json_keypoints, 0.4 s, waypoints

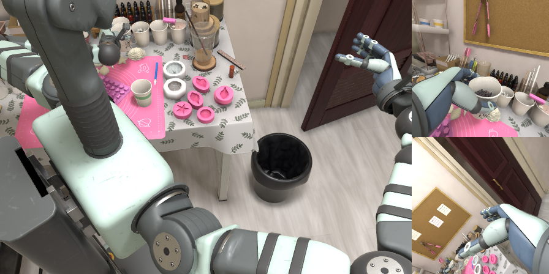R 535 -140 1241, -19 98 5, 97 19 -16, 81, tips 13 -10 103, 18 89 104, 3 90 105, -11 90 102. L 362 556 932, 79 31 -54, 30 -95 -11, 54, tips 13 -8 104, 18 -76 105, 3 -74 105, -10 -71 102. Camera -24 -378 1701, 36 44 -82, 78 -63 0
{"right": {"points": [557.1, -258.1, 1235.4, 486.0, -150.0, 1249.4, 583.4, -130.7, 1233.0], "thumb": [12.5, -10.3, 103.3], "index": [17.8, 89.0, 104.3], "middle": [3.3, 89.6, 105.3], "ring": [-10.6, 89.9, 102.2]}, "left": {"points": [267.5, 519.4, 996.2, 372.8, 521.0, 927.8, 350.8, 591.4, 935.9], "thumb": [12.6, -8.1, 104.2], "index": [17.6, -75.9, 105.1], "middle": [3.4, -73.8, 104.6], "ring": [-10.3, -70.7, 102.1]}}

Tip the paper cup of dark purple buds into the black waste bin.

{"right": {"points": [558.0, -257.3, 1235.0, 486.9, -149.2, 1248.9, 584.3, -129.9, 1232.6]}, "left": {"points": [326.1, 459.4, 985.8, 428.8, 447.8, 918.2, 422.6, 505.4, 924.0], "thumb": [12.6, -12.9, 104.2], "index": [17.6, -72.9, 105.1], "middle": [3.4, -70.8, 104.6], "ring": [-10.3, -68.7, 102.1]}}
